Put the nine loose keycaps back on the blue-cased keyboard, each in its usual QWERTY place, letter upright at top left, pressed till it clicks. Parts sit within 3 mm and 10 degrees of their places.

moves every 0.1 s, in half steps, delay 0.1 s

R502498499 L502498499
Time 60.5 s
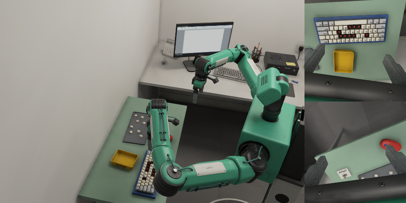C536 R583760616500600501457501410110e652718677 L520764525500600501457501410110e531721432

B504504500
B513513500
B524524500
B532532500
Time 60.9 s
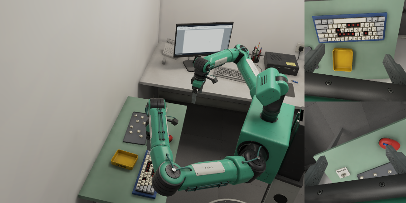C536 R580759615499600500457500410110e649718676 L517763524500600501457500410110e528721431

B534535501
B530531501
B520521500
hold
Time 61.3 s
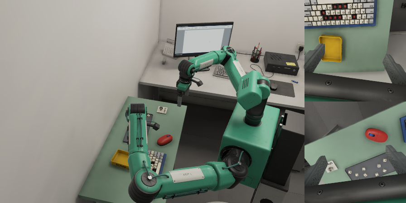C536 R559760607501600501457501410110e630718670 L496765516501600501457501410110e510721424

hold
hold
hold
hold
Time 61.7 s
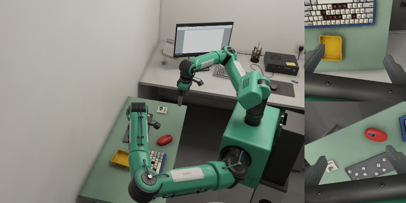C536 R561759608499600501457500410110e629718669 L498763517500600501457501410110e507721423

hold
hold
hold
hold
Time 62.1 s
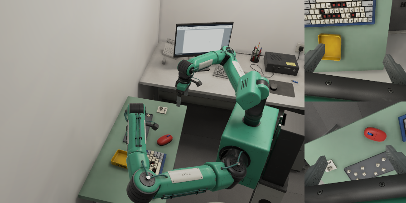C536 R559760607500600501457501410110e628718669 L497764516501600501457501410110e507721423

hold
R499500498500500500460
R493504499500500500460 L498498492
R481510502500502500460 L496498482
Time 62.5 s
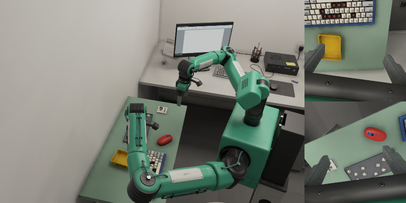C536 R559760607500600501457501410089e628718669 L497764516501600501457501410110e507721423

R461526503500502500460 L488498466
R440542505500504500460 L479500452
R420560505500504500477 L472500438
R406572508500506500500e431526482 L469498431
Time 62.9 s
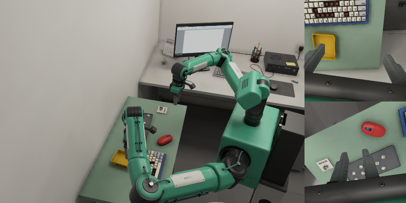C536 R549767608500600500455500411022e622720668 L493764508500600501457501410110e509723418

R401582508501506502500e427530477 L468498429
R402586509501506502500e425536474 L468498429
R402592509501506502500e423542470 L471498430
R401596510501506502500e424546466 L471498430
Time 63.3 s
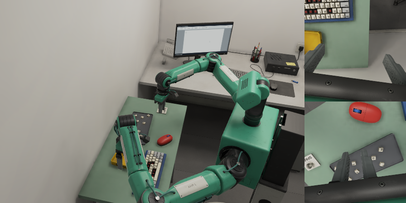C536 R528784610501600500451501413022e607726663 L486764493500600501457501410110e515727407

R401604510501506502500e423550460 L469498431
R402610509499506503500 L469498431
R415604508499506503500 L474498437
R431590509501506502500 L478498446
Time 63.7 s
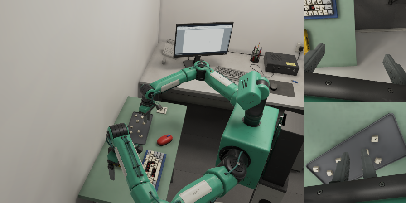C536 R507806612501600500448500415022e591737655 L478764478500600501457501410110e521730398

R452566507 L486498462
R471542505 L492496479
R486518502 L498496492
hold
